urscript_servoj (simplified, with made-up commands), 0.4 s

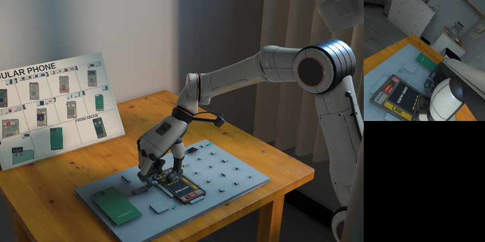R joints -19 20 100 24 77 -129, 505 311 772, -2 5 -100, -25 97 6, 16, tips 25 40 155, 25 93 157, 9 62 105, -14 56 94, -31 55 85. Torso joints 283. Camera -494 671 1511, 82 -35 -45, -39 -92 0
servoj([-0.3310, 0.3424, 1.7440, 0.4108, 1.3457, -2.2498])
rq_move(226)
set_thumb([0.025, 0.040, 0.155])
set_index([0.025, 0.093, 0.157])
set_middle([0.009, 0.062, 0.105])
set_ring([-0.014, 0.056, 0.094])
set_little([-0.031, 0.055, 0.085])
set_torso([0.283])

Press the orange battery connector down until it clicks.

servoj([-0.3299, 0.3550, 1.7561, 0.4303, 1.3225, -2.2645])
set_thumb([0.024, 0.041, 0.155])
set_index([0.024, 0.093, 0.157])
set_middle([0.009, 0.062, 0.106])
set_ring([-0.014, 0.057, 0.094])
set_little([-0.030, 0.055, 0.085])
